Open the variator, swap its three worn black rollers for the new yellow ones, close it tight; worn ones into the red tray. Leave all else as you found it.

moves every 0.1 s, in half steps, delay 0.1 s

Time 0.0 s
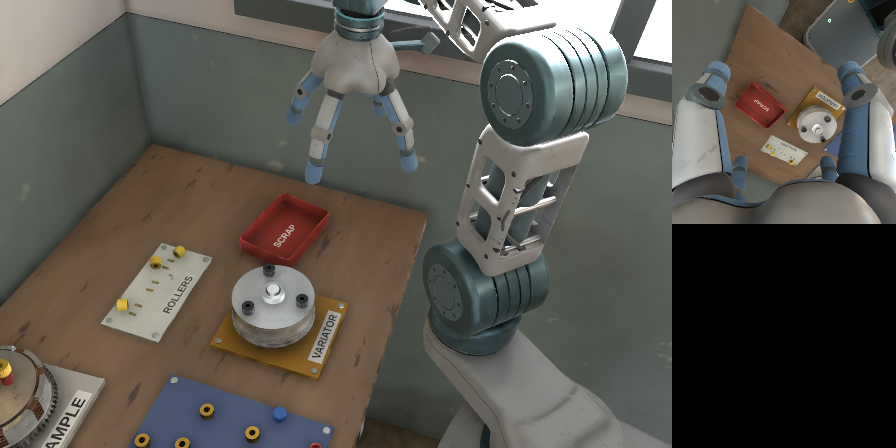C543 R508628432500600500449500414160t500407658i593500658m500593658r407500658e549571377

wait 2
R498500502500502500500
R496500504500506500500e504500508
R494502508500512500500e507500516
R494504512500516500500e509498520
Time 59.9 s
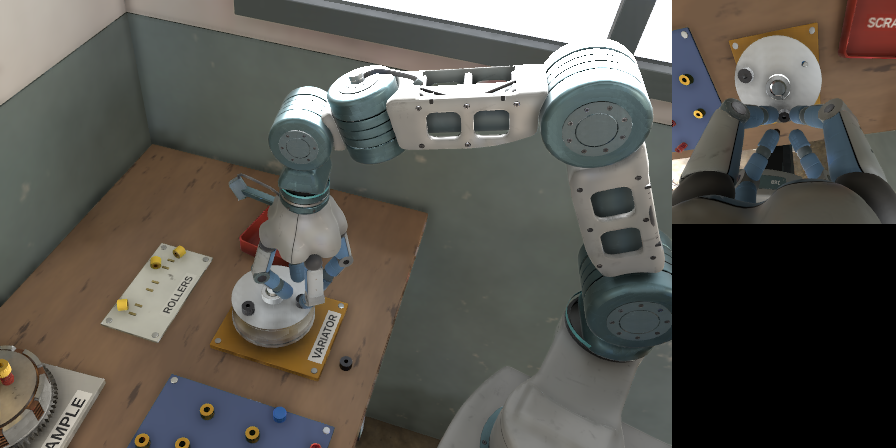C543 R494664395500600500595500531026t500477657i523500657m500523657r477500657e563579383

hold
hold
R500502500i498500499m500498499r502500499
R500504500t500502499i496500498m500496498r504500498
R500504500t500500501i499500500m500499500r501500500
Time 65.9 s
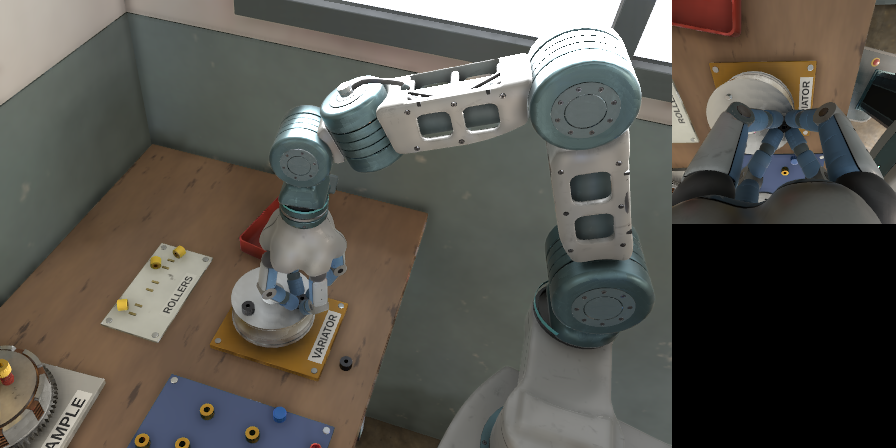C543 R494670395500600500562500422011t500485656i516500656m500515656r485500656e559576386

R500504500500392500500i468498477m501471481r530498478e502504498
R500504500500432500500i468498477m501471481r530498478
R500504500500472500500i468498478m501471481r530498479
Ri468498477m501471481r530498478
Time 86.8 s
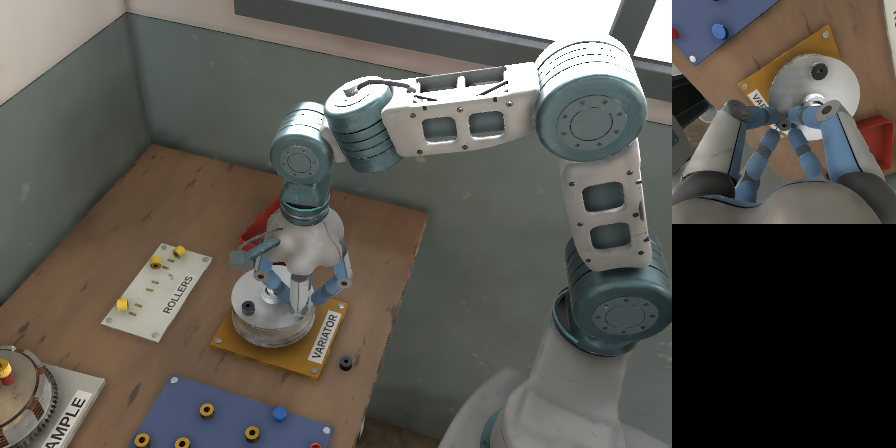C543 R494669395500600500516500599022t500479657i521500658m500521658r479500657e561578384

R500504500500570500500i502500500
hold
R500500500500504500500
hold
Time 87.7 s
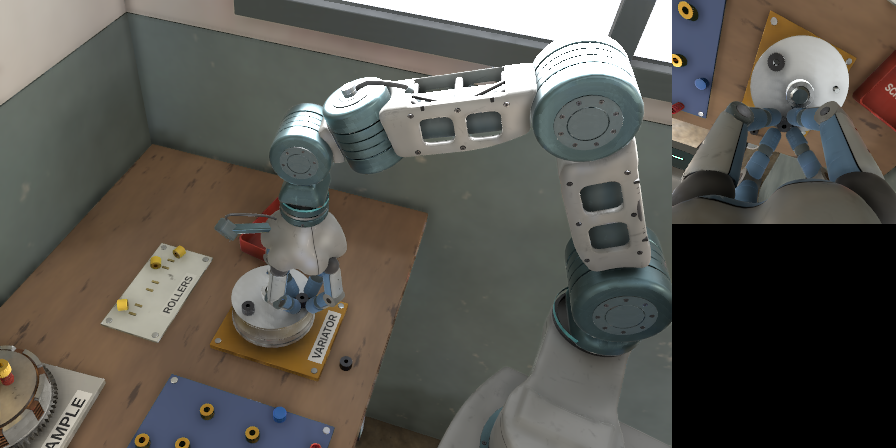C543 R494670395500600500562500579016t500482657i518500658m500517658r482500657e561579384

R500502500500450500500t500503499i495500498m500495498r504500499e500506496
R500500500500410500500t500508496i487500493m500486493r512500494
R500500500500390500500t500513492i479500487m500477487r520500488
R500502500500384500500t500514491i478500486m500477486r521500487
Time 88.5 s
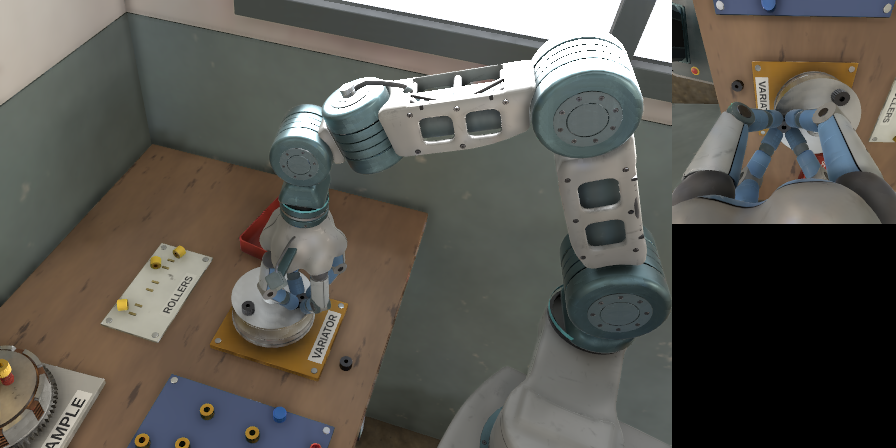C543 R494670395500600500443500582012t500485656i516500656m500516657r485500656e560578385

R500498500500384500500e498502500
R500498500500384500500
R500498498500384500500
R500498500500384500500
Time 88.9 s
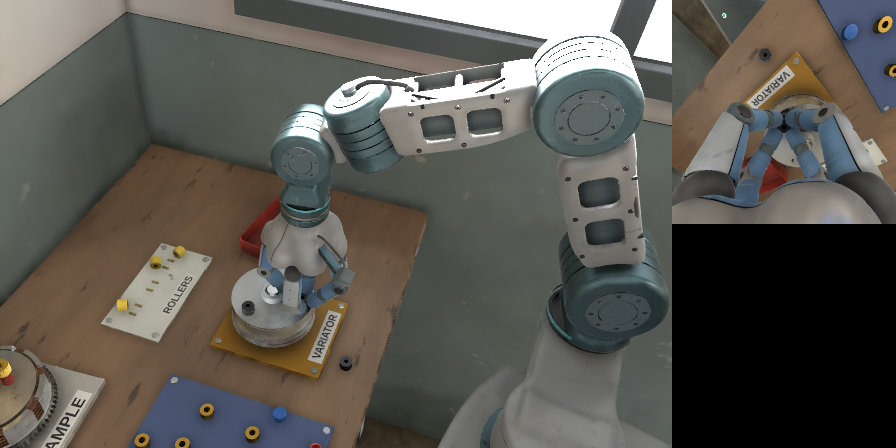C543 R494670395500600500401500514012t500485656i516500657m500516657r485500656e560578385

R500498500500384500500
R500498500500384500500
R500498498502384500500e500500498
R500498498502384500500
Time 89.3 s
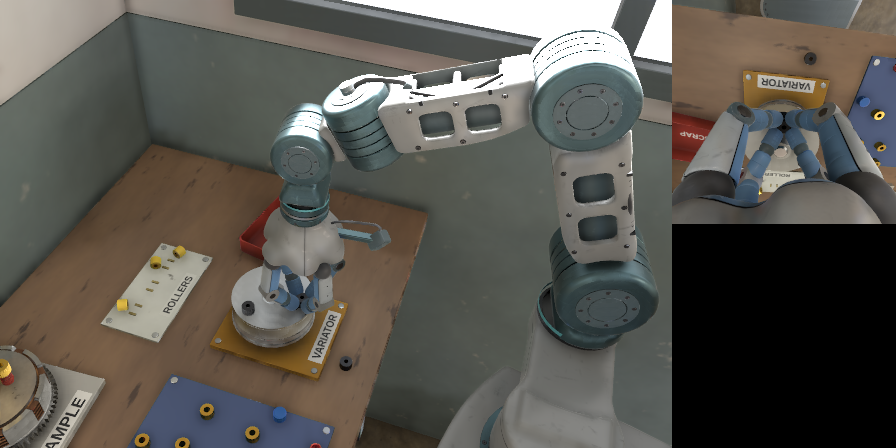C543 R494670395500600499423500436012t500485656i516500657m500516657r485500656e560576386

R500498500500384500500
R500498500500384498500
R500496500500384500500
R500496500500384500500
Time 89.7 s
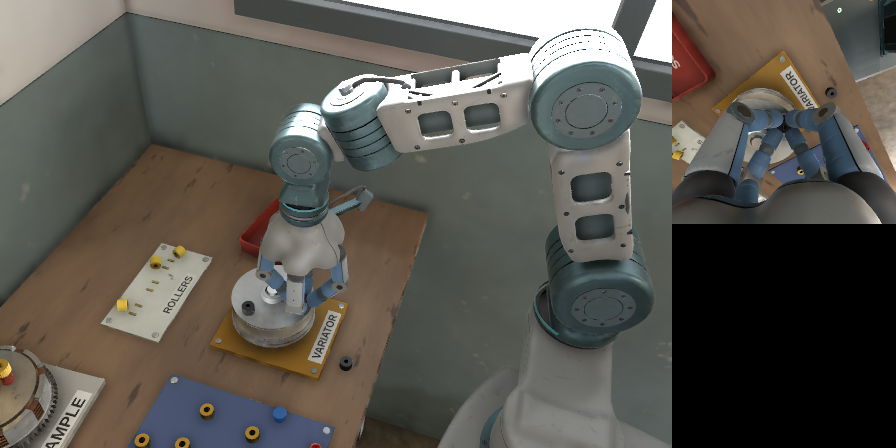C543 R494670395500600500496500400012t500484656i516500656m500515657r485500656e560576386

R500496498502384500500e504502496
R500494500502384502500
R500494500500386502500
R500494500500392500500
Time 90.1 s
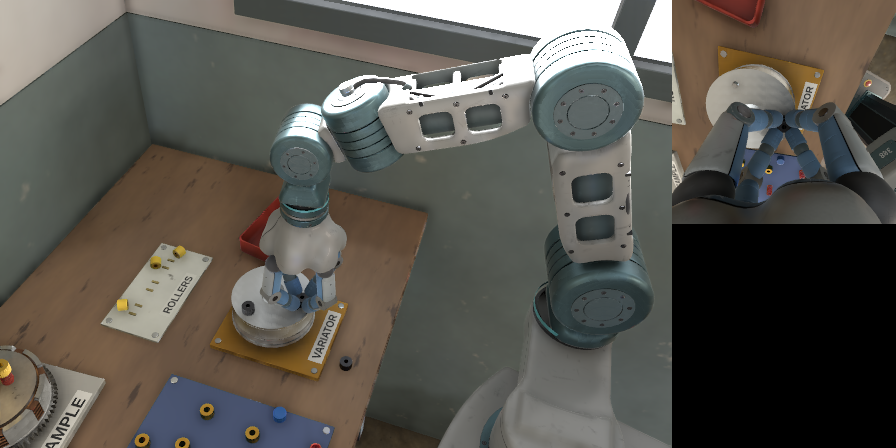C543 R494670395500600500571500430012t500484656i516500656m500516657r485500656e560576386

R500494500500430500500
hold
R500494500500496500500t500512494i479501488r519501488
hold
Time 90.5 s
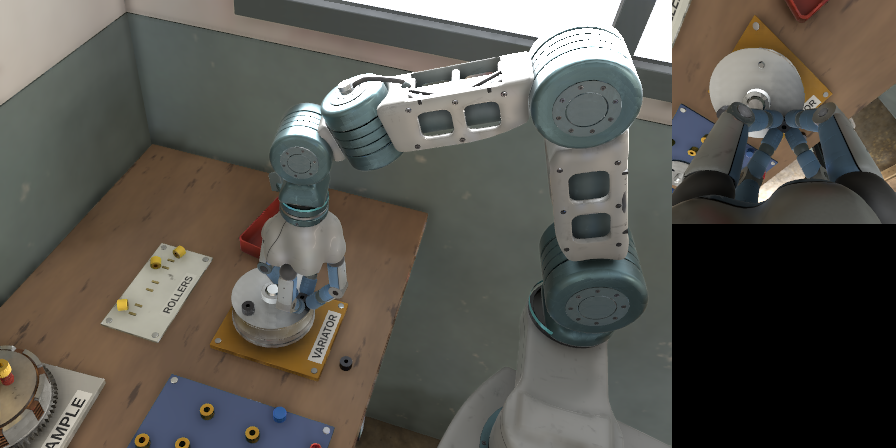C543 R494670395500600500593500465012t500484656i516500657m500516657r485500656e560576386

hold
Rt500506497i489500495m500488494r510500495
R500494500500502500500t500500499i500500499m500501500r500500501
R500492500500504500500t500498500i502500500m500502500r498500500
R500492500500512500500t500498500i502500500m500502500r498500500
R500494498500550500500r499500499
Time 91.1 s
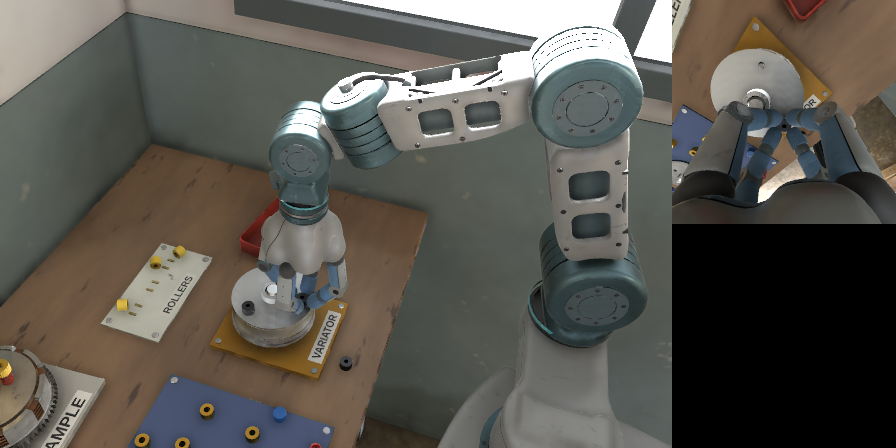C543 R494669395500600500593500462016t500483656i518500657m500518657r482500657e560576386

R500500500500590500500
R502502500500610500500t500499500i502500500m500502500r498500500
R502502500500614500500t500499500e502506496
R500500500500616500500t500498501i502500500m500502500r498500501
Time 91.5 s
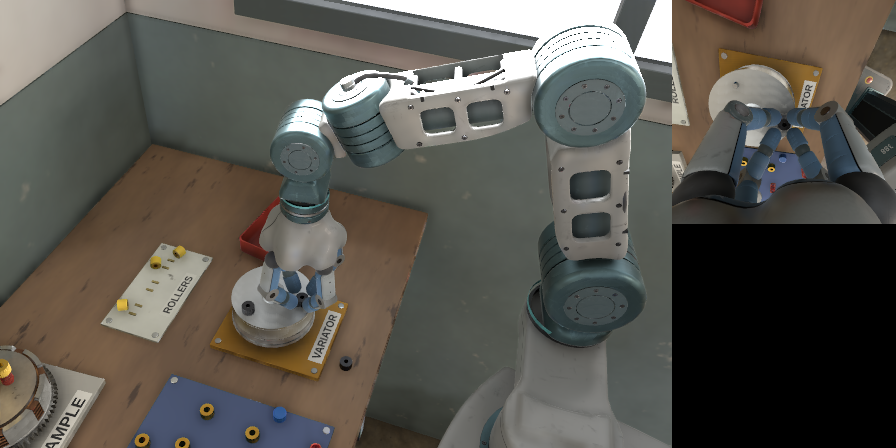C543 R494668395500600500553500415018t500481656i519500657m500519657r481500656e560575386

R500500500500616500500t500498501m500502500r498500501
R500500500500614500500
R500500500500614500500i501500500
R500498500500616500500
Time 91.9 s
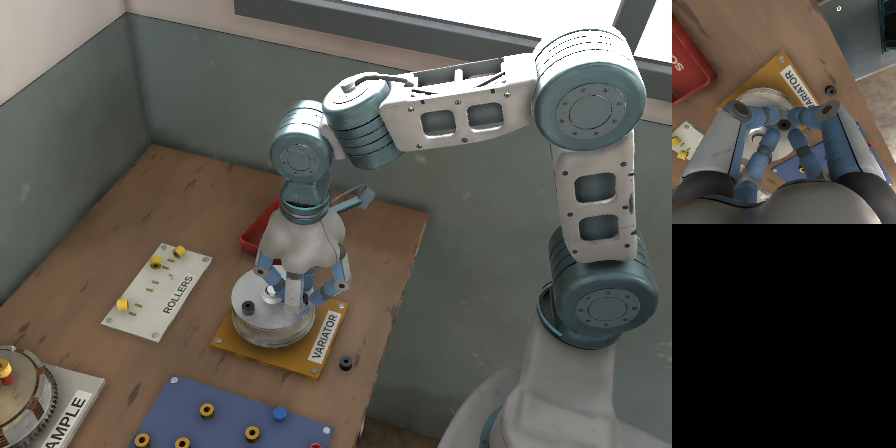C543 R494669395500600500473500404022t500479657i520500657m500521657r479500657e560576385

R500500500498616500500e500506500
R500500500498616500500
R502500500500616500500
R500500500500614500500
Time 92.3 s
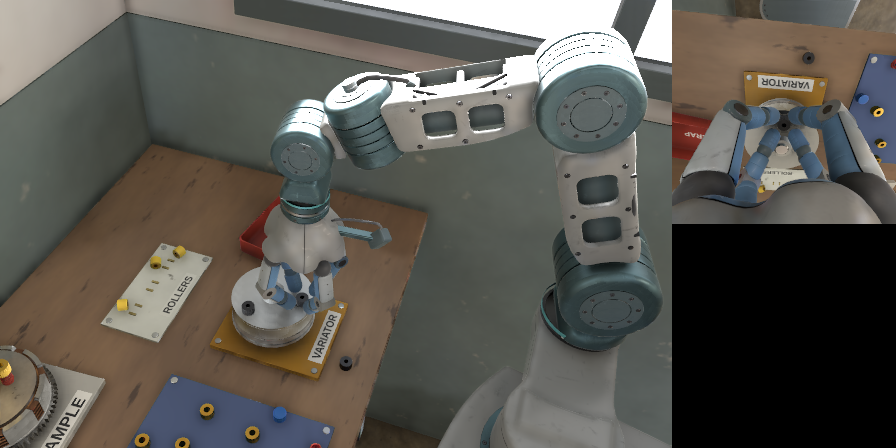C543 R494668395500600500406500465023t500479657i521500657m500521657r479500657e561577385

R500500500500614500500
R500500500500616500500e502508496
R500500500500616500500
R500500500498616500500
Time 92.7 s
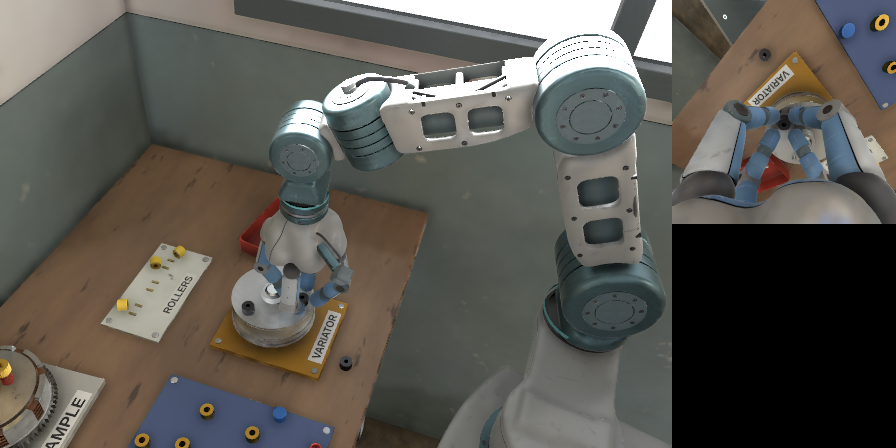C543 R494669395500600501407500536023t500479657i521500657m500521657r479500657e561577385

R500500500498614500500
R500500500500616500500
R500500500500616500500
R500502500500616500500e502506496
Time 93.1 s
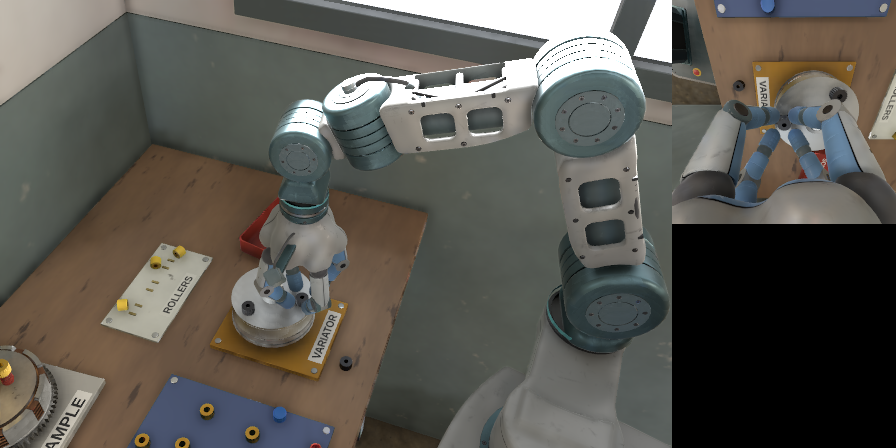C543 R494668395500600500463500593023t500479657i521500657m500521657r479500657e561578385

R500504500500614500500
R500502498500614502500
R500504500500608502500
R500502502500570500500
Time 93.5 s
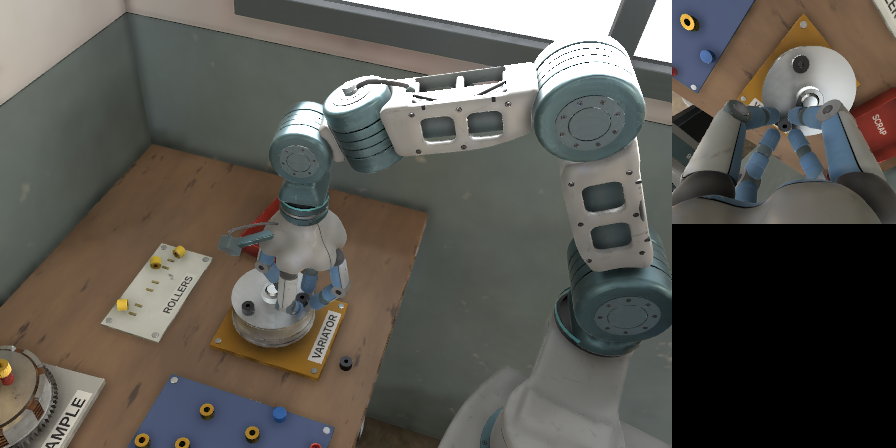C543 R494669395500600500551500586023t500479657i520500657m500521657r479500657e561578384

R500502500500528500500i501500501
hold
hold
hold
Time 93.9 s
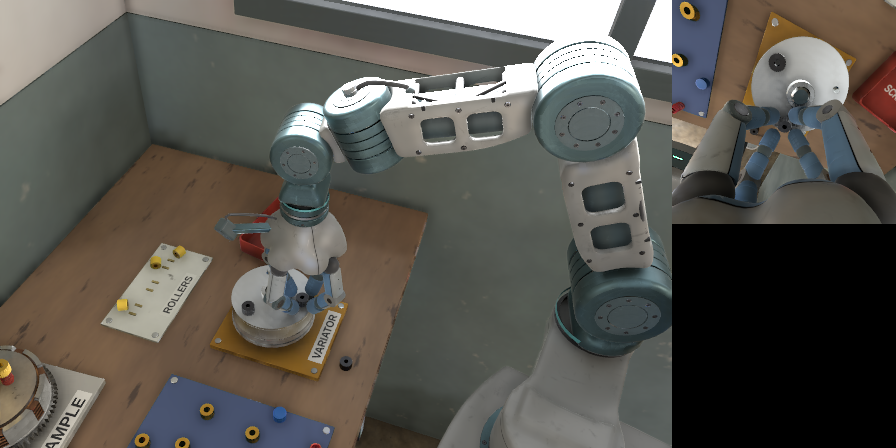C543 R494669395500600500562500579023t500479657i521500658m500521657r479500657e561579384

R500500500500498500500t500505500i495500500m500496500r505500500
R500500500500496500500
Ri495500500m500496500r505500500
R500500502500490500500t500503500i496500500m500496500r503500500
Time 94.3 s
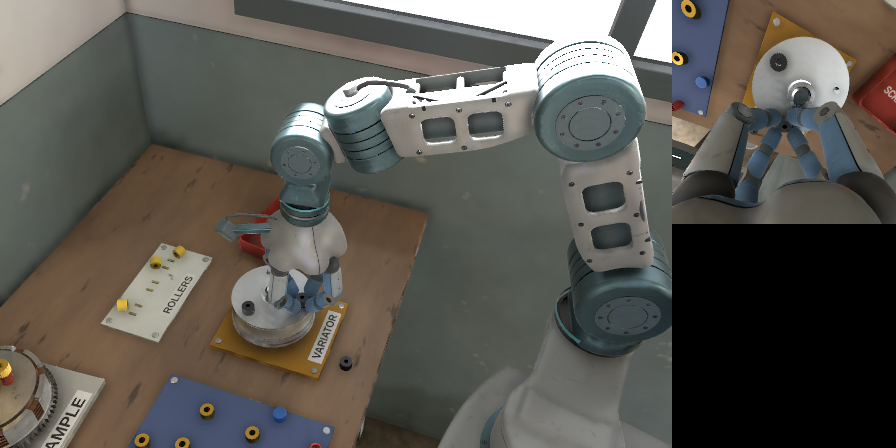C543 R494669395500600500560500580017t500483657i518500658m500519657r483500658e561579384

R500502500500452500500t500505497i491500495m500492496r508500495
R500502500500410500500t500511494i483500490m500484491r517500490e500504498
R500500500500388500500t500514491i478500486m500479487r522500486
R500498500500384500500
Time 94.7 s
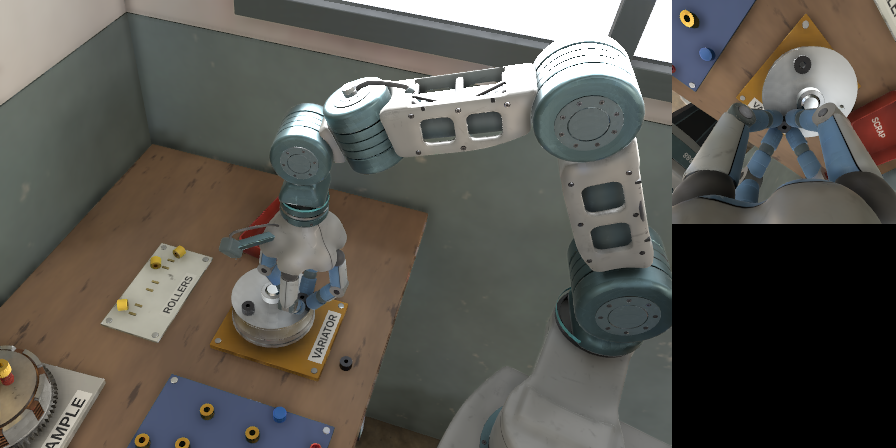C543 R494670395500600500522500598013t500485657i516500657m500517657r484500657e561579384

R500498500500384500500t500513493r521500488
R500498500500384500500m500480488
R500498500500384500500
R500498500500384500500
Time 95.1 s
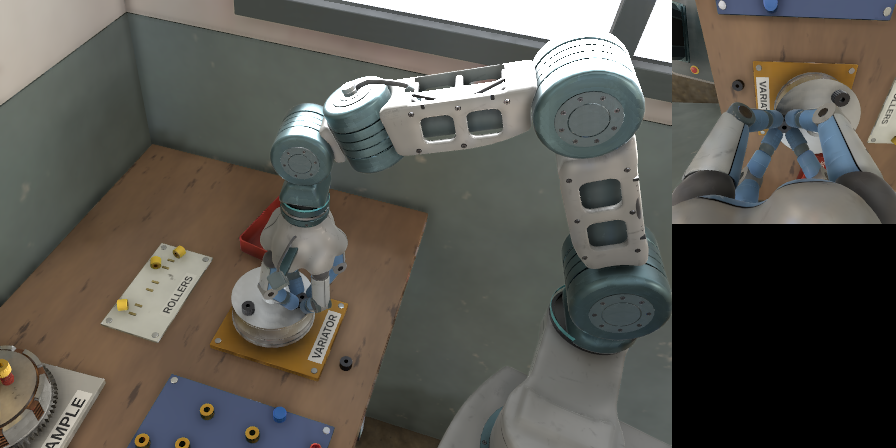C543 R494670395500600500442500582012t500485656i516500657m500516656r485500656e561578385

R500498500502386500500
R500498500502386500500e500502498
R498498500500384500500
R500498500500384500500
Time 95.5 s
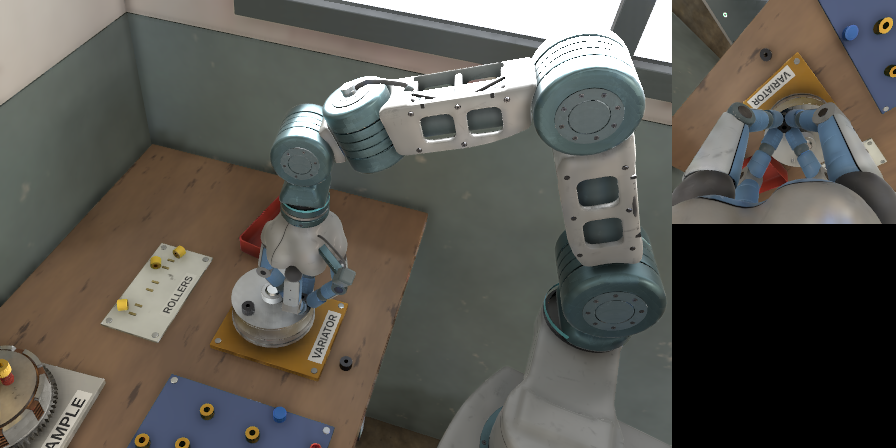C543 R494670395500600500401500513012t500485656i516500657m500516656r485500656e561577385

R500498500500384500500
R500498498500384500500
R500498498500384500500
R500498498502384500500
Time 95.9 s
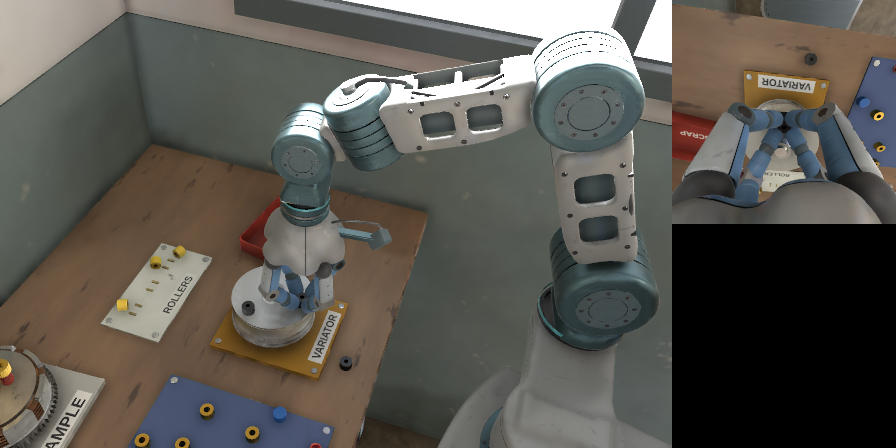C543 R494670395500600500424500435012t500485656i516500657m500516656r484500656e560577385

R500498498502384500500
R500496498500384500500e500504498
R500496498500386498500
R500496498500386500500
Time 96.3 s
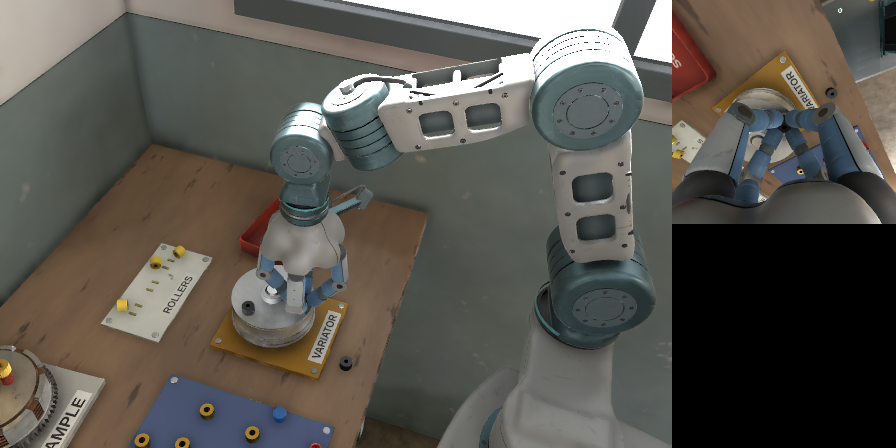C543 R494670395500600500497500400012t500485656i516500657m500516656r484500657e560576386

R500496498500384500500
R500494498500384502500
R500494498500384500500
R500494498500392500500
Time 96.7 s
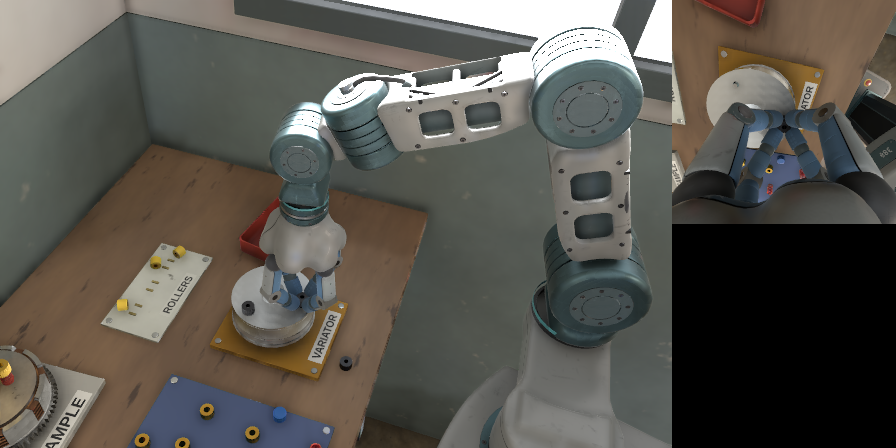C543 R494669395500600500571500430012t500485656i516500657m500516656r484500657e560576386

R500494500500430500500
hold
hold
hold
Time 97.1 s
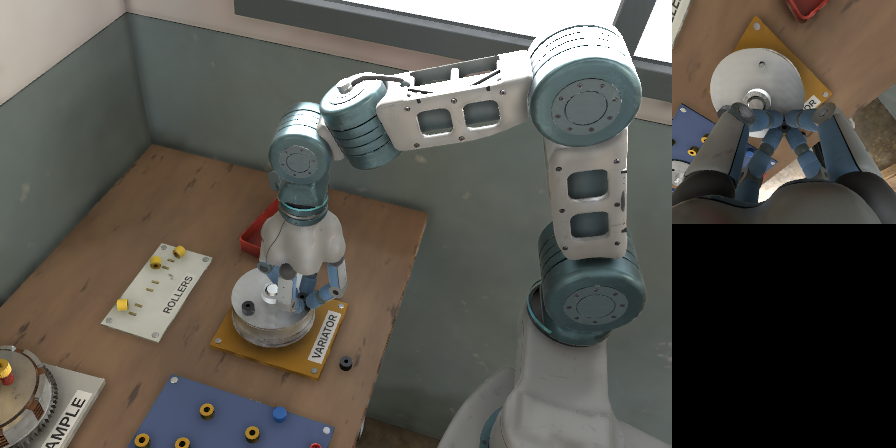C543 R494669395500600500593500464012t500485656i516500657m500516656r485500657e559575386

Rt500507497i489500495m500489495r511500495
R502492498t500500499i500500499m500499500r501500500
R502492498500504500500t500498500i502500500m500502500r498500500
R502492500500512500500t500497499i503500499m500503499r497500499
R500494500500548500500m500502499r498500499
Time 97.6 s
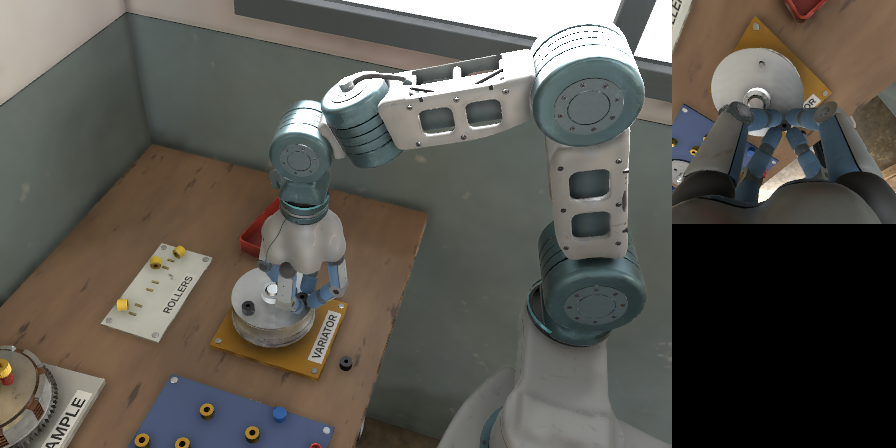C543 R494668395500600500593500462016t500483656i518500657m500518657r483500657e560575386

R500500500500588500500t500499500m500501500r498500500e502504498
R500502500500610500500t500498501i502500501m500501501r498500501
R502500500500614500500m500501501r498500501
R500500500500614500500t500498501m500502501
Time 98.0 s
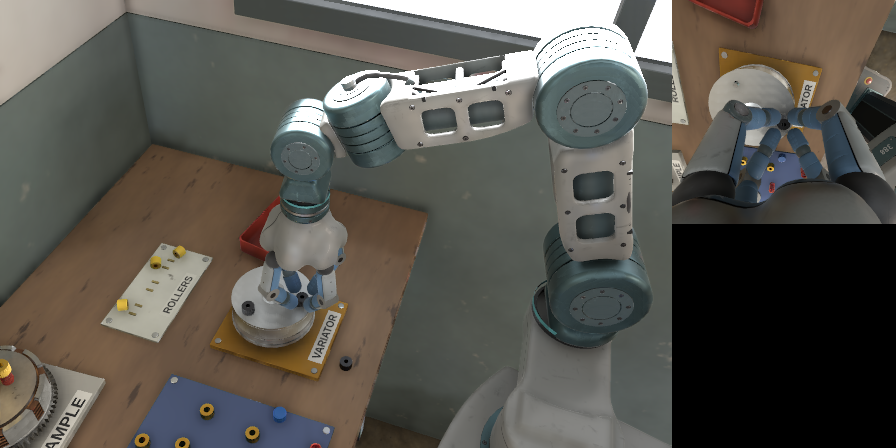C543 R494668395500600500545500410020t500480657i520500657m500520657r480500657e561576386

R500500500500614500500e500506498
R500500500500614500500r499500500
R500500500500614500500
R498500500500614500500
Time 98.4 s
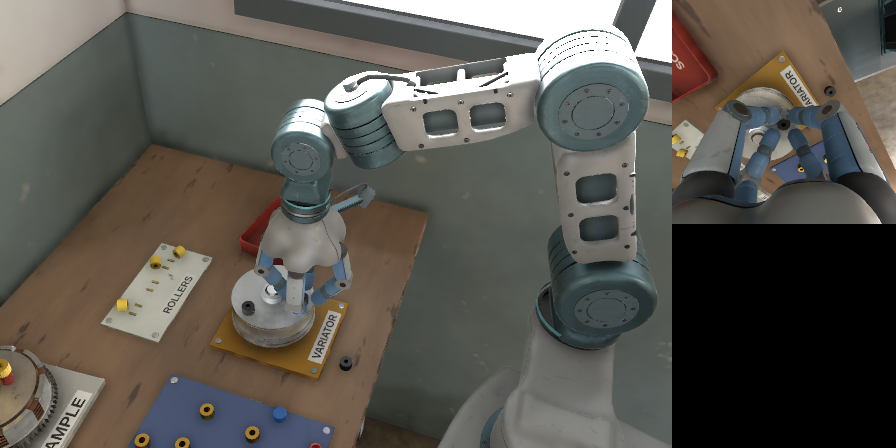C543 R494668395500600500475500403023t500479657i521500657m500521657r479500657e561576385

R500500500498614500500
R502500500498614500500
R500500500500614500500e502506496
R500500500500614500500
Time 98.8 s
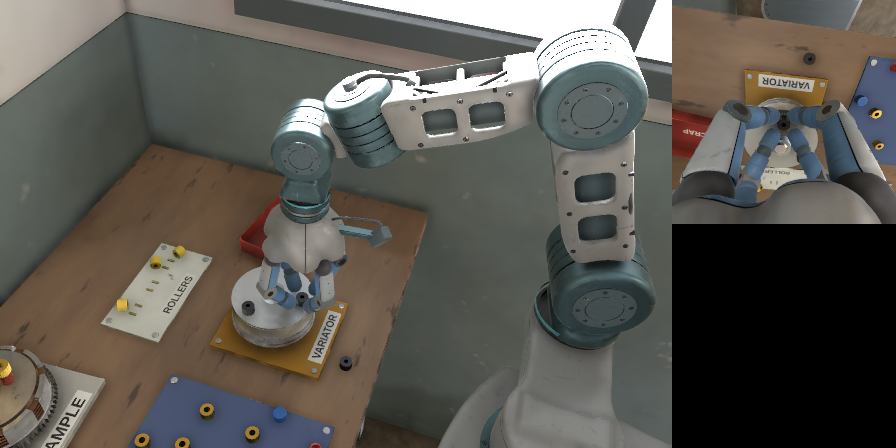C543 R494668395500600500412500453023t500479657i521500657m500521657r479500657e561576385

R500500500500614500500
R500500500498614500500
R500500500498614500500
R500498500500614500500e502506496
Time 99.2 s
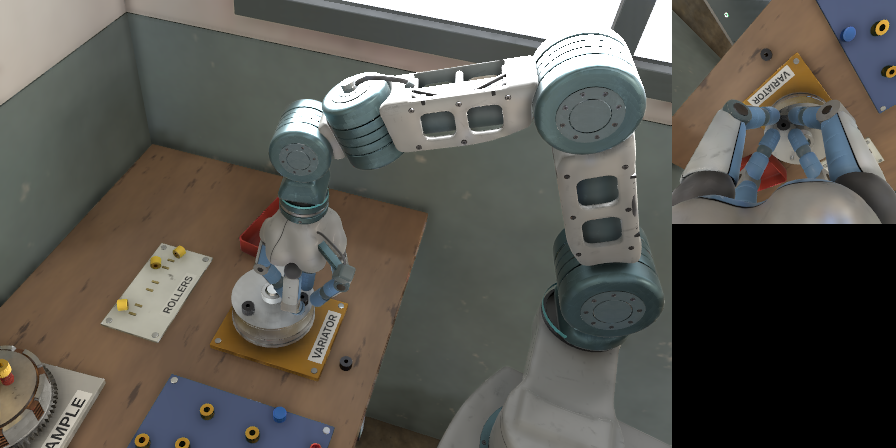C543 R494668395500600500405500532023t500479657i521500657m500521657r479500657e561577385

R500500500500614500500
R500500500500614500500
R500500500500614500500
R500500502500616500500
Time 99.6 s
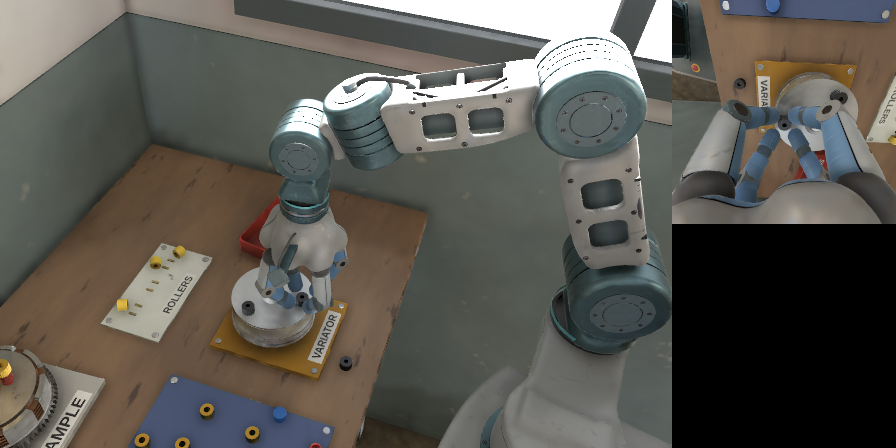C543 R494668395500600500459500591023t500479657i521500657m500521657r479500657e561578384

R500500500500614502500
R500500500500614502500e504508496
R500500500500614500500
R500502500500614500500
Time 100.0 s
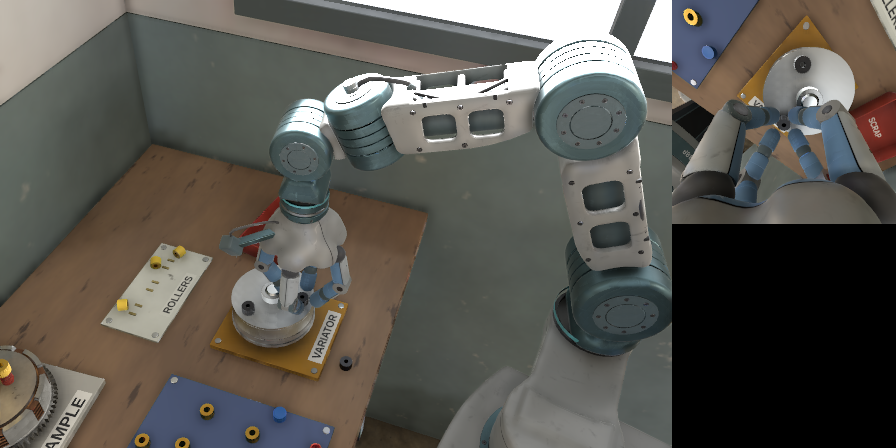C543 R494668395500600500539500592023t500479657i521500657m500521657r479500657e561578384

R500504500500614500500
R500504500500614500500
R500504500500608500500
R500502500500570500500e500506496
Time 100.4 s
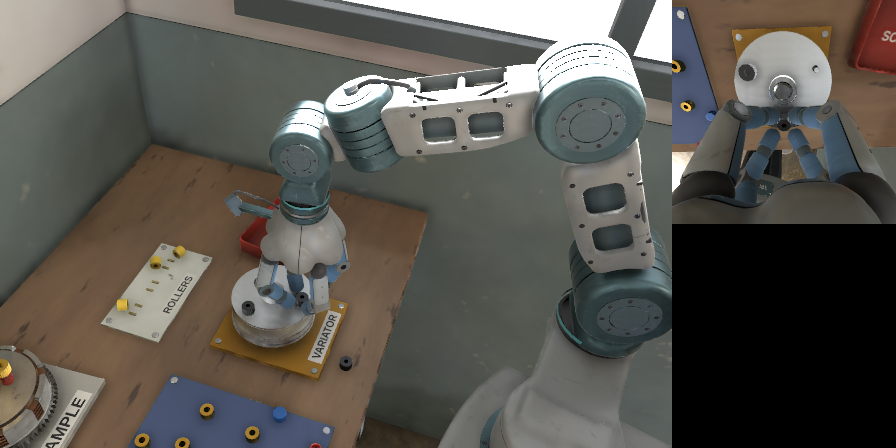C543 R494669395500600500594500535023t500479657i521500657m500521657r479500657e561579384

hold
hold
hold
R500502500t500504500i495500500m500495500r504500500
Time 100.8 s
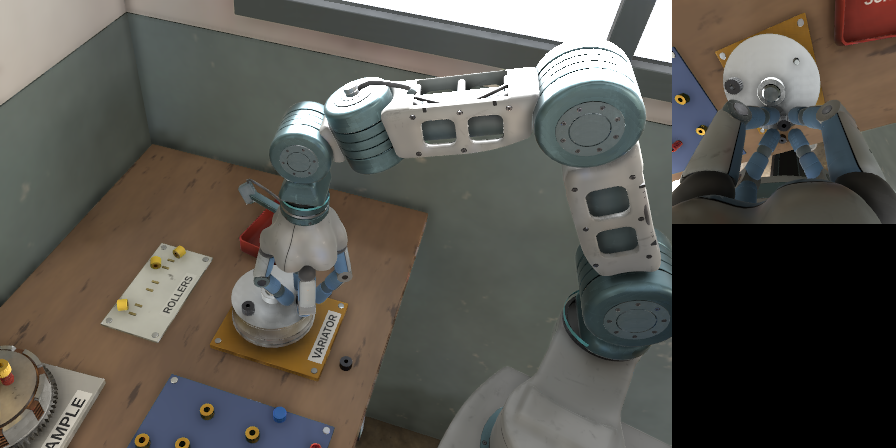C543 R494669395500600500599500514023t500479657i521500657m500521657r479500657e561580383

R500502500500498500500
R500504500500496500500t500504500i495500500m500495500r505500500
R500502500500488500500t500500499i499500500m500499500r501500500
R500502500500452500500t500504498i493500496m500493496r507500497
